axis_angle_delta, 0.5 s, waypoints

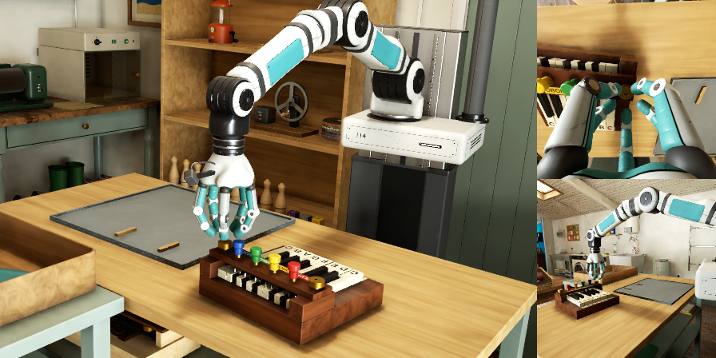R 764 -100 930, 0 0 -100, -90 -43 0, 34, tips 0 -25 146, 24 -8 147, 15 20 146, -14 20 146, -24 -8 147. Base. Camera 1791 503 1358, -86 -43 -26, -46 89 5

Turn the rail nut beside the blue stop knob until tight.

position: -0.2 0.0 3.4; rotation: 0.10 0.92 -0.39 0.1; gripper: 5.0; thumb: 0.0 -0.9 0.0; index: 0.9 -0.3 0.0; middle: 0.5 0.8 0.0; ring: -0.6 0.8 0.0; little: -0.9 -0.3 0.0
base: 0.0 0.0 0.0
